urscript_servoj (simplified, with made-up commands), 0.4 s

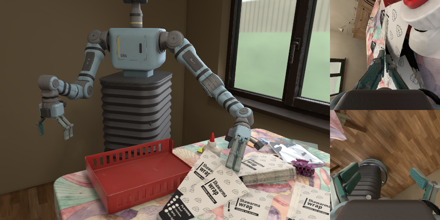R joints 34 0 81 0 -114 0, 454 -212 52, 0 0 -100, 0 -100 0, 120. L joints 23 44 39 107 -42 -152, 528 518 64, 87 -15 -46, -49 -27 -83, 2. Torso joints 311. Camera 1290 485 466, -93 -24 -28, -25 97 1
right: servoj([0.5855, -0.0009, 1.4104, -0.0010, -1.9961, 0.0002])
right: rq_move(0)
left: servoj([0.4085, 0.7600, 0.6833, 1.8592, -0.7370, -2.6479])
left: rq_move(252)
set_torso([0.311])

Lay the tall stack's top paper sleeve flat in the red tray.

left: servoj([0.3706, 0.8232, 0.8476, 1.7665, -0.7300, -2.4380])
left: rq_move(255)
